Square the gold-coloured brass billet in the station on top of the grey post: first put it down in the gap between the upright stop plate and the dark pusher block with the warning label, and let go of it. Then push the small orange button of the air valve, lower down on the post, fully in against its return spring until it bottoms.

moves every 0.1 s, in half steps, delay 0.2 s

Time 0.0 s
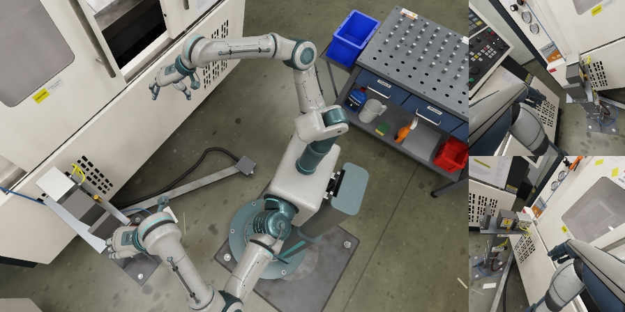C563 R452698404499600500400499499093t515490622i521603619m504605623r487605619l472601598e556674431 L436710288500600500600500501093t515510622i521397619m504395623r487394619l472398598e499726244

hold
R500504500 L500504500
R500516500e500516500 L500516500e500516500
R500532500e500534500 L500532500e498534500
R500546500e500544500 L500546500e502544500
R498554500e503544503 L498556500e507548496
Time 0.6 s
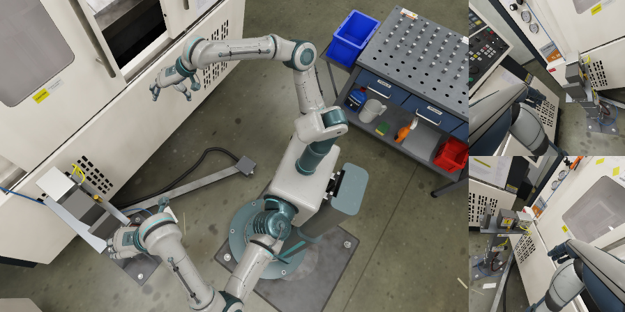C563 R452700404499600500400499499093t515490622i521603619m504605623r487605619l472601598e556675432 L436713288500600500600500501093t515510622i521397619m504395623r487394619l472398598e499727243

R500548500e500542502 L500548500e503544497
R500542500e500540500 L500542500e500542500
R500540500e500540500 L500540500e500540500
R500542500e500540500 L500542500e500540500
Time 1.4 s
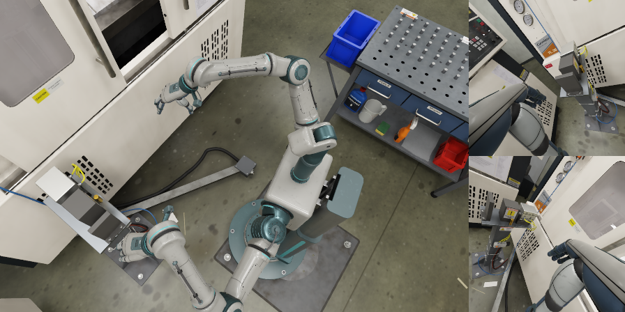C563 R452720404499600500400499499093t515490622i521603619m504605623r487605619l472601598e556693432 L436733288500600500600500501093t515510622i521397619m504395623r487394619l472398598e500746243

hold
hold
hold
hold
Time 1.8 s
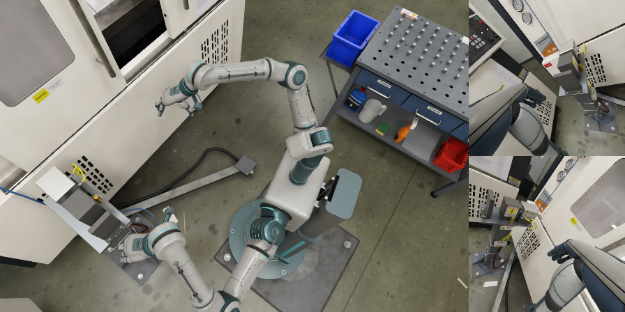C563 R452723404499600500400499499093t515490622i521603619m504605623r487605619l472601598e556699431 L436735288500600500600500501093t515510622i521397619m504395623r487394619l472398598e499751244

hold
Li499500500m500503500
Li498500500m500515501r500513503l500504502
Li496500500m500546490r500539500l501523507
Li495500500m501557474r502564478l505550499
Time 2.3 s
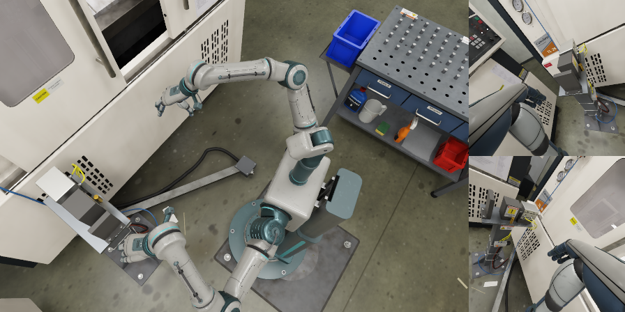C563 R452723404499600500400499499093t515490622i521603619m504605623r487605619l472601598e556699431 L436735288500600500600500501093t515510622i521397619m504397623r487395619l472399598e499751244

Lm502548465r503556462l508558479
Lm502525473r503533461l508542471
Lm501509487r501511480l505520474
Lm501503495r501503491l502506490
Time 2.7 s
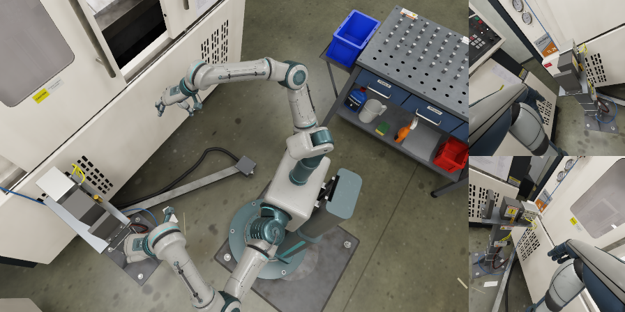C563 R452723404499600500400499499093t515490622i521603619m504605623r487605619l472601598e556699431 L436735288500600500600500501066t515510622i516397619m506461592r490465589l479461586e499751244

Lt500499500r501501495l502503492
L492504512496502501500t500494501i500505501m500501498r501501495
L482508529491506504500t500497500i500502501m500500499r500501498
L468512550485510505500t500493501i500505501r500501499l501500498
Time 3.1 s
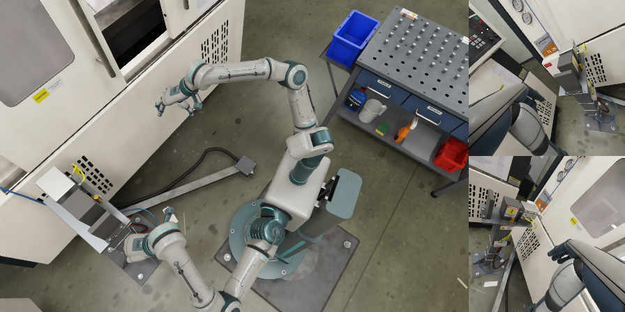C563 R452723404499600500400499499093t515490622i521603619m504605623r487605619l472601598e556699431 L436735288500600500600500501064t515509622i515397619m506464587r491468579l481467573e499751244

L459516564479512507500t500500499i500499500m500500501l501500500
L452520576475514508500t500497499i500501500
R500500500 L447522584474516510500t500497499i500503501
L445522586474516510500t500495500i500507502
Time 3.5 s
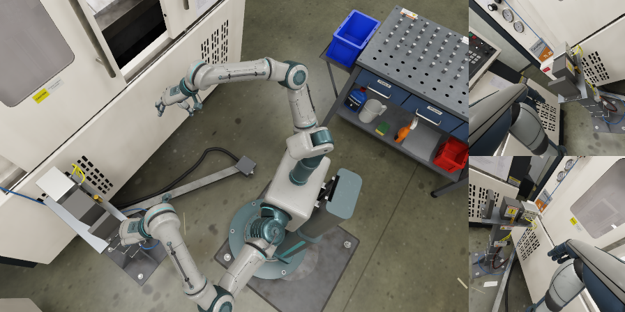C563 R452723404499600500400499499093t515490622i521603619m504605623r487605619l472601598e556699431 L427739302495599484600504492057t515504622i515400620m506464587r491469578l481468570e490747250

L447524584474516510500t500496501i500499500m500500499
L447524584474516510500t500484501i500509502m500501497r500500497l501500498e450494562
L445524586474516510500t500496500i500504501m500500499r500499500l501500500
L444524588472516510500t500498499i500505501m500500501
